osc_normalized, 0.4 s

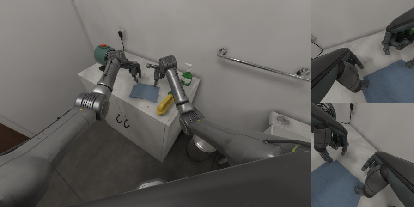R 788 -146 58, 3 22 -97, 98 -20 -2, 35, tips 18 19 148, 18 92 149, 7 52 89, -12 48 79, -25 46 71. L 851 -30 54, -12 -17 -98, -89 46 3, 25, tips 18 -26 148, 18 -86 149, 8 -52 89, -12 -48 78, -25 -47 71. Camera 134 -16 611, 63 -12 -77, -20 -98 0

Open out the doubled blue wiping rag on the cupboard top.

[0.004, 0.004, -0.001, 0.000, 0.000, 0.000, 0.38, 0.000, 0.000, 0.000, 0.000, 0.000, 0.000, 0.000, 0.000, 0.000, 0.000, 0.000, 0.000, 0.000, 0.000, 0.000, -0.004, 0.000, 0.003, 0.000, 0.000, 0.000, 0.55, 0.000, 0.000, 0.000, 0.000, 0.000, 0.000, 0.000, 0.000, 0.000, 0.000, 0.000, 0.000, 0.000, 0.000, 0.000]
